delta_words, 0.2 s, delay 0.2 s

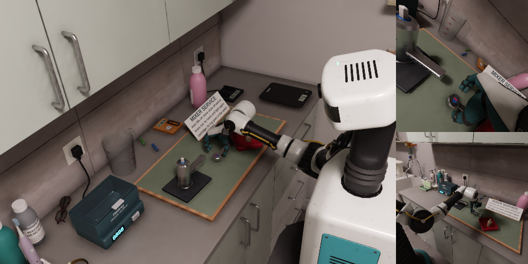R 7 961 1201, -1 100 0, -86 -1 52, 54, tips 15 12 124, 23 81 125, 6 82 125, -10 40 66, -21 39 59. Base. Camera 1022, -4 59 81, 100 7 0

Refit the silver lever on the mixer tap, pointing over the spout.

R left 3 down 31 near 1 tipaway 0 close 11t500505500i500494500m500494500r500500500l501500500 B500500500
